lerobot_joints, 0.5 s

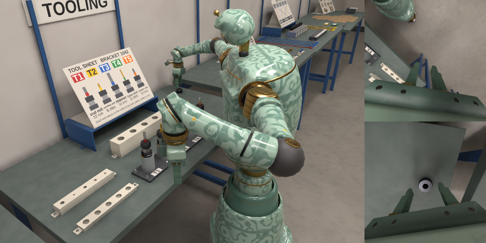R joints 71 92 -81 63 -105 86 -36, 328 -716 877, 2 0 -100, -33 -94 -1, 64. L joints 106 89 -77 114 151 -138 79, 368 456 1065, 0 0 -100, 0 100 0, 30. Torso joints 289. Base. Camera 367 1116 1602, -2 -88 -48, -100 5 -4
{"right_j1.pos": 71.1, "right_j2.pos": 91.6, "right_j3.pos": -80.9, "right_j4.pos": 63.3, "right_j5.pos": -104.8, "right_j6.pos": 86.2, "right_j7.pos": -35.7, "right_grip.pos": 58, "left_j1.pos": 106.1, "left_j2.pos": 89.0, "left_j3.pos": -76.7, "left_j4.pos": 114.3, "left_j5.pos": 151.3, "left_j6.pos": -138.2, "left_j7.pos": 79.2, "left_grip.pos": 27, "t1.pos": 289.4, "forward.pos": 0.0, "left.pos": 0.0, "turn_left.pos": 0.0}

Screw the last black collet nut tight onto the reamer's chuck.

{"right_j1.pos": 69.7, "right_j2.pos": 90.8, "right_j3.pos": -82.0, "right_j4.pos": 62.5, "right_j5.pos": -103.0, "right_j6.pos": 84.0, "right_j7.pos": -35.1, "right_grip.pos": 58, "left_j1.pos": 106.1, "left_j2.pos": 88.9, "left_j3.pos": -76.7, "left_j4.pos": 114.3, "left_j5.pos": 151.3, "left_j6.pos": -138.3, "left_j7.pos": 79.2, "left_grip.pos": 27, "t1.pos": 289.3, "forward.pos": 0.0, "left.pos": 0.0, "turn_left.pos": 0.0}
